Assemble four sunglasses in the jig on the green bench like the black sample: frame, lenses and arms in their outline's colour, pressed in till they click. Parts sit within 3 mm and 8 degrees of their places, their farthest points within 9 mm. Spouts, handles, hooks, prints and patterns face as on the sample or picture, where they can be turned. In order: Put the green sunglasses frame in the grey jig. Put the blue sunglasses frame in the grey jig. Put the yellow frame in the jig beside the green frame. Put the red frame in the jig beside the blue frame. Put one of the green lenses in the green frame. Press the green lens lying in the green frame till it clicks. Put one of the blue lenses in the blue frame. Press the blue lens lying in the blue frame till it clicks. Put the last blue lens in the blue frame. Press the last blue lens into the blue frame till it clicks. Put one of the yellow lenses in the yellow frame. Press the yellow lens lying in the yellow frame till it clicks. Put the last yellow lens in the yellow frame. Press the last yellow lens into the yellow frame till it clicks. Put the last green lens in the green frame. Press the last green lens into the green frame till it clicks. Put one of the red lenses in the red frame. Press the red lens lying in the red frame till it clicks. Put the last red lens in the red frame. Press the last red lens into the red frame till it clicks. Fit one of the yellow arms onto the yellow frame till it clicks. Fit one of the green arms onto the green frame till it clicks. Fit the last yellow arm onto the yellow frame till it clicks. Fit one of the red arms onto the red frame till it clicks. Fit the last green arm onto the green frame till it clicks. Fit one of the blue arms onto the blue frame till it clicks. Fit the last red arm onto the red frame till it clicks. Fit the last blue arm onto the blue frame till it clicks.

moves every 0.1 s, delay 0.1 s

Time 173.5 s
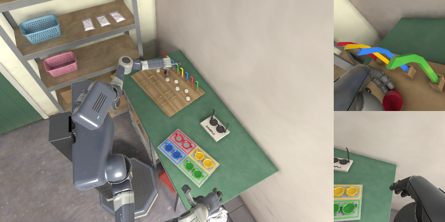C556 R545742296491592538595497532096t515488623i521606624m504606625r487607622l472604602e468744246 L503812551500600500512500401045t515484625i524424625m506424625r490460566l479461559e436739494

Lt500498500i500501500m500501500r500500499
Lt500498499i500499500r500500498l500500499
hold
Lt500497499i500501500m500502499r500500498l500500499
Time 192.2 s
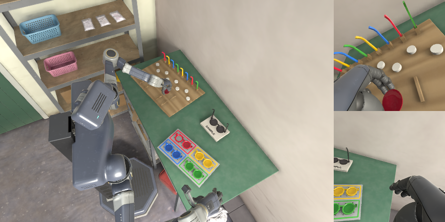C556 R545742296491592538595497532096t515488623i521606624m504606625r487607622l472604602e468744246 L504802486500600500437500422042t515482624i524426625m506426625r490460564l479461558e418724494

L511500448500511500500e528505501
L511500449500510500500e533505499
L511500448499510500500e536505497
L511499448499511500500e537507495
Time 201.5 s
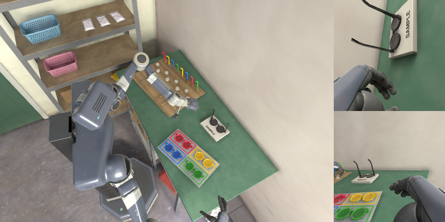C556 R560786293469558575580473554096t515488623i521606624m504606625r487607622l472604602e484772263 L549801459513585551403500524019t515470624i524436625m506436625r490460566l479461560e461717482

L510494544512513496500e486498508
L505495544512513495500e482503511
L499495543512513494500e477508514
L493495542511512493500e469513517
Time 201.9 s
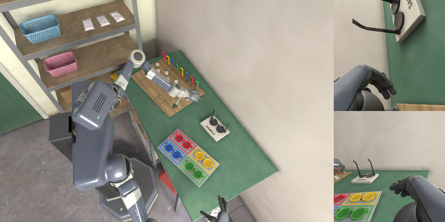C556 R561786293469559575580473554096t515488623i521606624m504606625r487607622l472604602e484772263 L553798479530573562410500543019t515470624i524436625m506436625r490460566l479461560e453718487

L488494542511512493500e461520519
R499499500 L482495542511513493500e453528519
L477495541510513492500e446535516
L472496540510513491500e443540511
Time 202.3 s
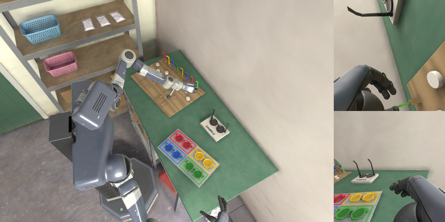C556 R561786293469559575580473554096t515488623i521606624m504606625r487607622l472604602e484772263 L548795498549558565420500560019t515470624i524436625m506436625r490460566l479461560e432729494

L468496540510513491500
L466495540509512491500
L466495540508512490500
L468497539508513490500
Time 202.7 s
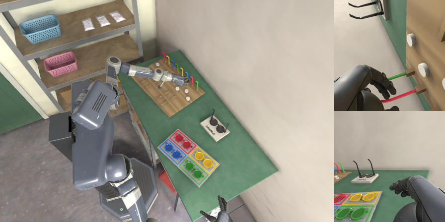C556 R560786294469559575580473554096t515488623i521606624m504606625r487607622l472604602e484772263 L535792515568540561433500574019t515470624i524436625m506436625r490460566l479461560e409748493

L473499537507512490500
L484503533505509492500
L496507528504507494500
L505509517
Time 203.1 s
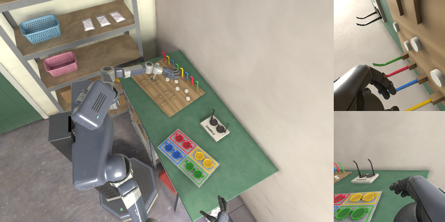C556 R560786294469559575580473554096t515488623i521606624m504606625r487607622l472604602e484772263 L526792531581524553446500584019t515470624i524436625m506436625r490460566l479461560e408760490

L508508508
L505503503500500500500
hold
hold
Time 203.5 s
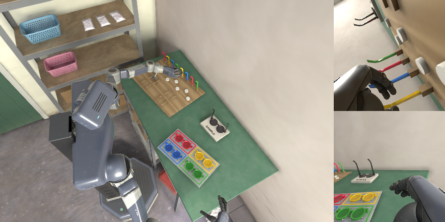C556 R561786294469559575580473554096t515488623i521606624m504606625r487607622l472604602e484772263 L528795535583523551448500585019t515470624i524436625m506436625r490460566l479461560e412761490

hold
hold
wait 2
L500499499
hold
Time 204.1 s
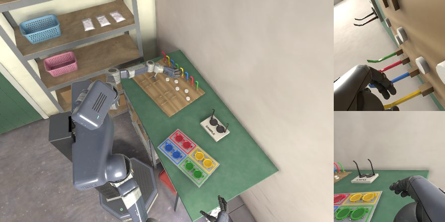C556 R561786294469559575580473554096t515488623i521606624m504606625r487607622l472604602e484772263 L528795535583523551448500585019t515470624i524436625m506436625r490460566l479461560e412761490

L499500499
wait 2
L503499502500501500500
L508498504500502500500
R500500500 L510498505
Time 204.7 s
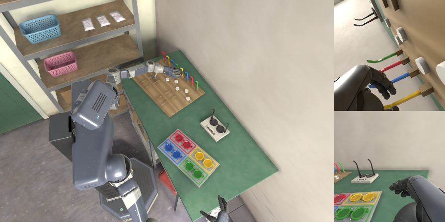C556 R560786294469559575580473554096t515488623i521606624m504606625r487607622l472604602e484772263 L529795536583523550448500586019t515470624i524436625m506436625r490460566l479461560e415761490

L509499505
hold
L500499500
hold
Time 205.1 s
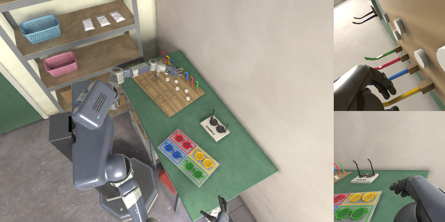C556 R561787294469559575580473554096t515488623i521606624m504606625r487607622l472604602e484772263 L533795537584523550449500586019t515470624i524436625m506436625r490460566l479461560e419760491

Lt500497500i500503500m500504500
Lt500496500i500504500m500505500
L500500500
Lt500497500i500504500m500505500
